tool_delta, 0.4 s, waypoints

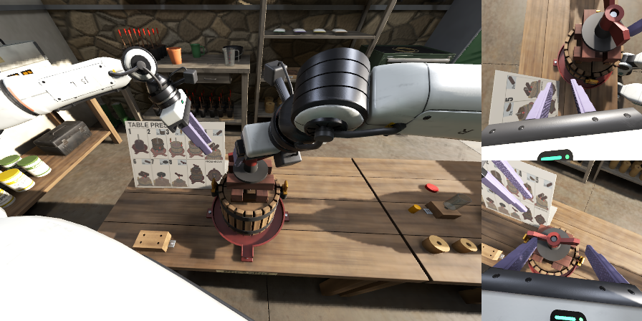R 52 276 295, -12 82 56, 98 -1 22, 115. L -110 328 407, 41 91 7, 16 0 -99, 43. Base. Camera 616, 0 70 72, 100 0 0

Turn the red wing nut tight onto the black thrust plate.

R504499506500500499500 L500500500 B500500500
